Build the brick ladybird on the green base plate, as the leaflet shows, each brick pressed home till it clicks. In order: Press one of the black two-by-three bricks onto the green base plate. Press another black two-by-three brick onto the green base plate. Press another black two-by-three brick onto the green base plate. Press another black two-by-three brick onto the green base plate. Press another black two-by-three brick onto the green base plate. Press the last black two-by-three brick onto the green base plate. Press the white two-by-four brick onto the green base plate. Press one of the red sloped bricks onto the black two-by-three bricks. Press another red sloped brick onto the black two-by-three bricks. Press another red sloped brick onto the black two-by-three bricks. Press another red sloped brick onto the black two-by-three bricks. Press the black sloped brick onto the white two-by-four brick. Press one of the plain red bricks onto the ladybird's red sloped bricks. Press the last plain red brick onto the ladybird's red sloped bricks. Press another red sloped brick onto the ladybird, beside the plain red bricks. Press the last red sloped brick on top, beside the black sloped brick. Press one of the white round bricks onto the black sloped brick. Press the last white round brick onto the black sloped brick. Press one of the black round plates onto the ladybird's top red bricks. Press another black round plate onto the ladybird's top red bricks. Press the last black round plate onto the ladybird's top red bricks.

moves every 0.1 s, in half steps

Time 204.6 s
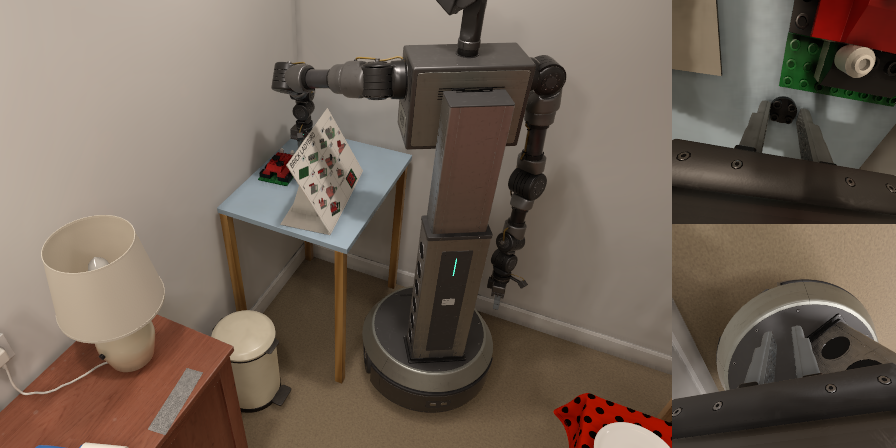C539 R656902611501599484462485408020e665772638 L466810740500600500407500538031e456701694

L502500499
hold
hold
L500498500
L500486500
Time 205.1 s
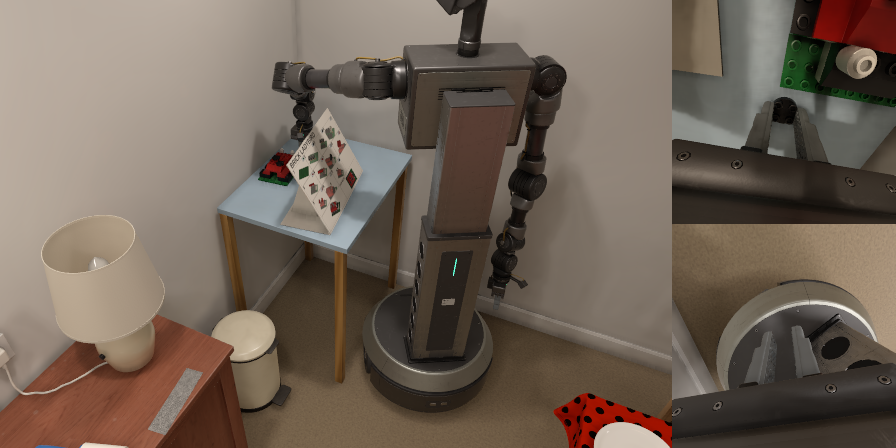C539 R656902611501599484462485408020e665772638 L466810740500600499407501538024e456701694

L500468500
L500440500
L496420495
L478418474500498500500
L457430450
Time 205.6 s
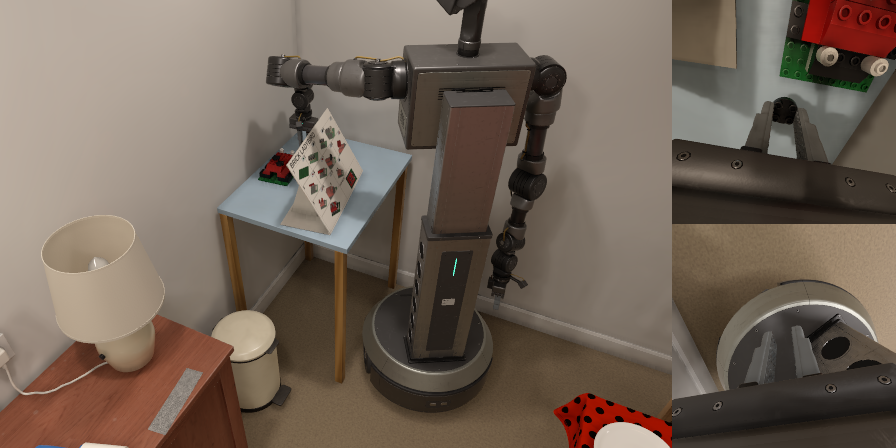C539 R656902611501599484462485408020e665772638 L465797739500600500407500538024e450692688

L437458423500496500500
L429486411500494500500
L435500418
L451502439499496498500
L473502468
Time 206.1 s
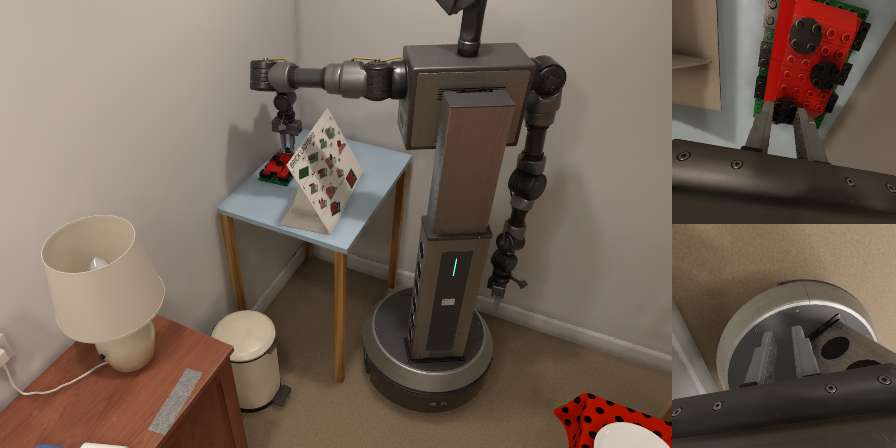C539 R656901611501599484462486408020e665772638 L449789719501600500406501534024e440688668

hold
hold
hold
hold
L501508502
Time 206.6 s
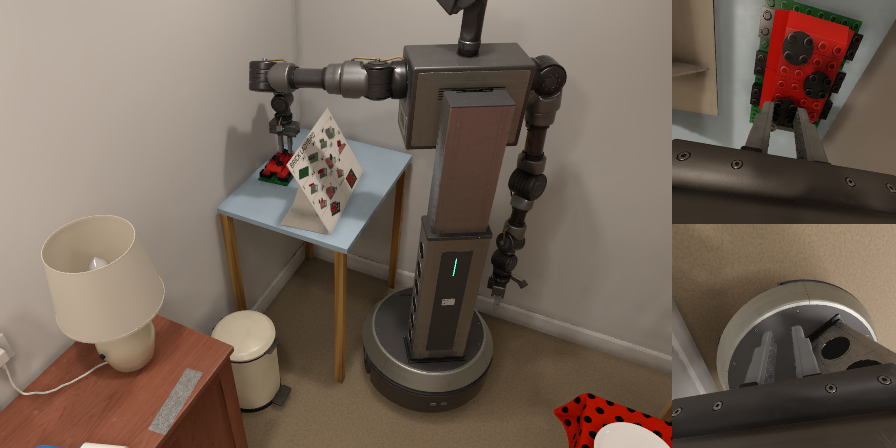C539 R656902611501599484462485408020e665772638 L448790718501600499406501533024e440688667

L503516503498500501500
L503514500
L501506502
Le500494503
Re504500502
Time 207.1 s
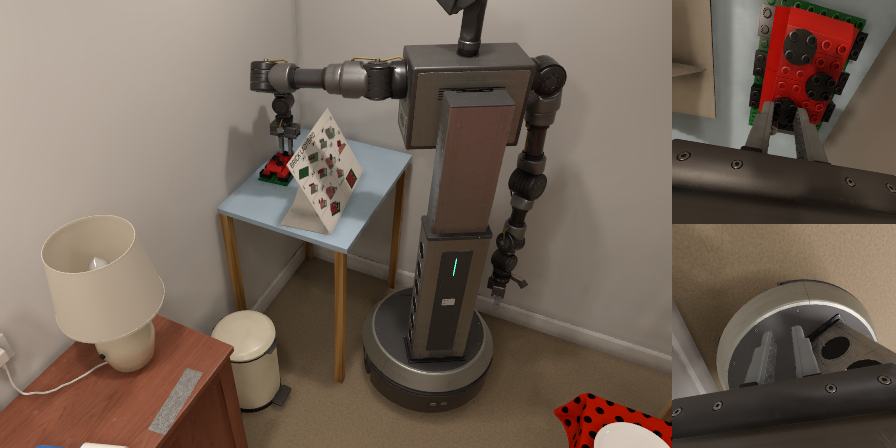C539 R656901611501599484462485409020e666772639 L448792718500600499406501533024e441688669

hold
hold
hold
L499500498
L500500497
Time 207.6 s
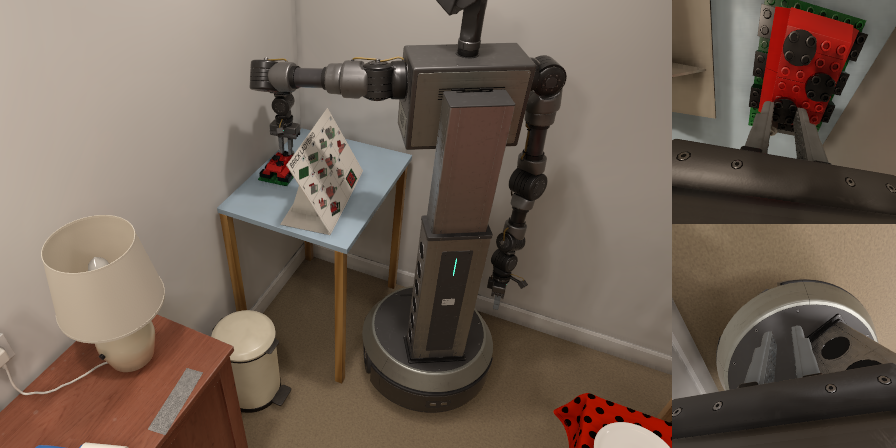C539 R656902611501599484462485408020e666772638 L448792718500600499406501533024e441688669

L500502497
L500504500
L500506500
L500506500
L500508497
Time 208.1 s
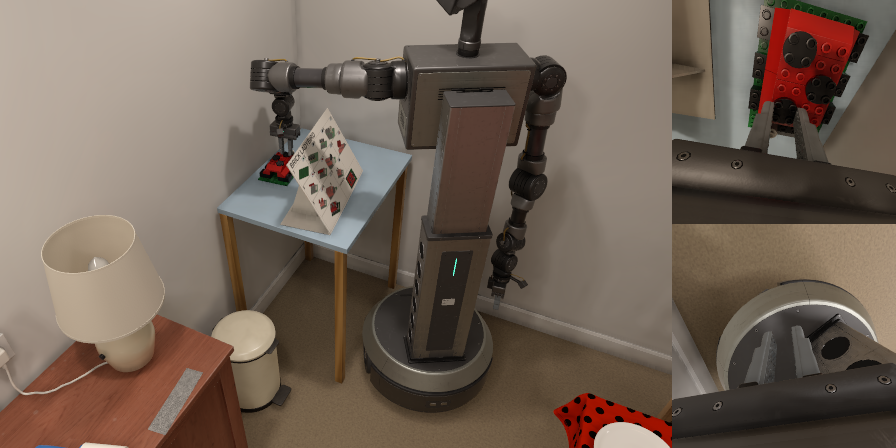C539 R656902611501599484462485408020e665772638 L448793718500600499406500533024e441688669

L500512497
L499516498
L499520498
hold
hold
hold
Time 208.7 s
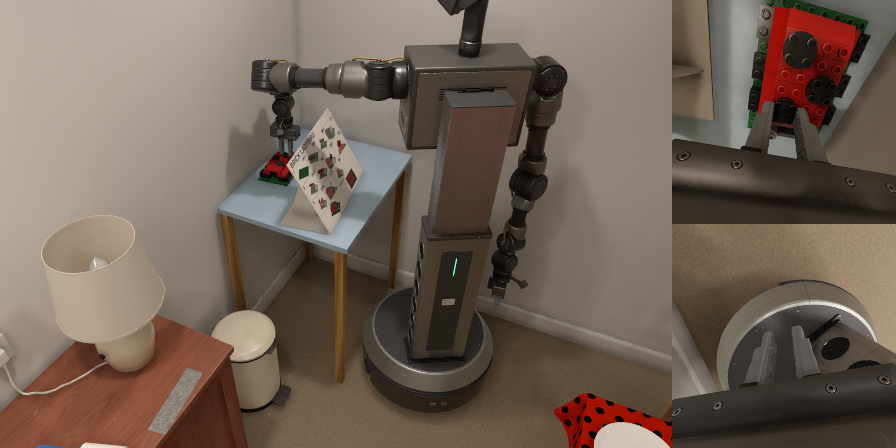C539 R656902611501599484462486408020e665772638 L448794718500600499406500533024e441689670

L500508497
L500500497500500500510
L499500498500500500507
L500498500
hold
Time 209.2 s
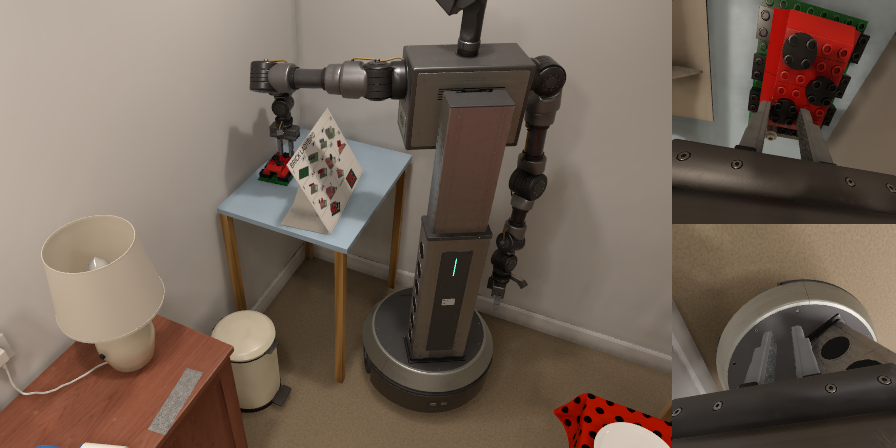C539 R656902611501599484462485408020e666772638 L448794718500600499406500533031e441689669

L503496500
L500492500
L499480498
L492452488
L484428472500500500514
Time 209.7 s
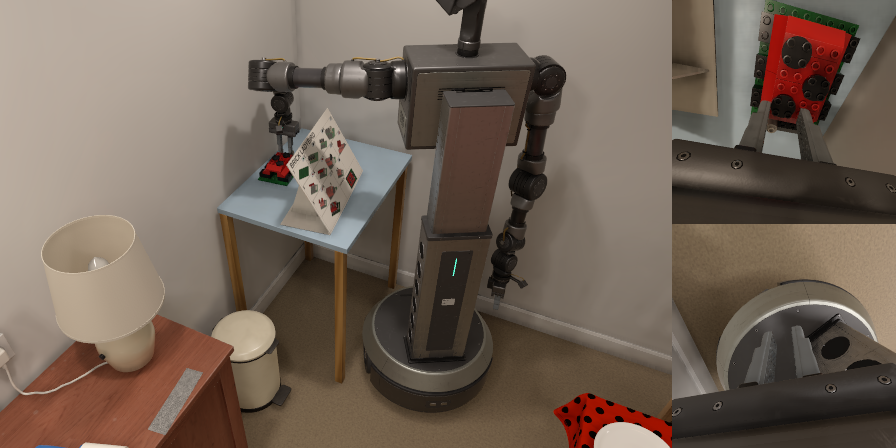C539 R656901611501599484462485408020e666772638 L447787716500600500406500533031e440687666

L473412450
L463406432
L455406423
L458412426
L471438448
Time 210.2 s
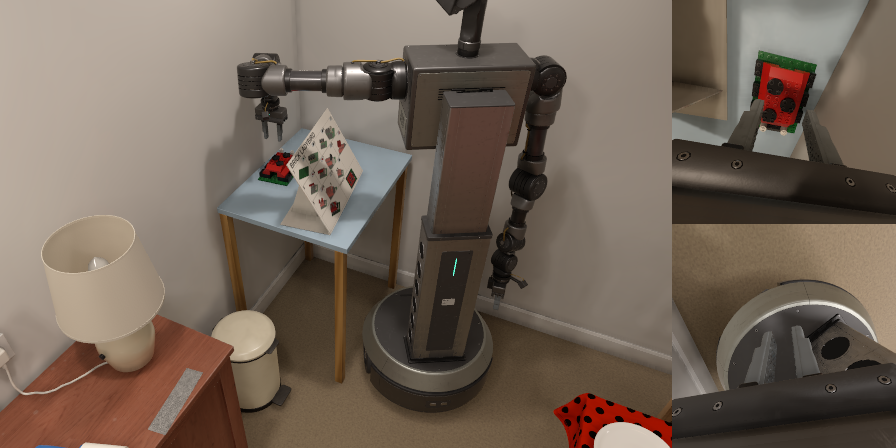C539 R656902611501599484462486408020e665772638 L437764699500600500406500533045e435680644

L484466472
L492486488
L494488490
L494486490
L493484485e500494484
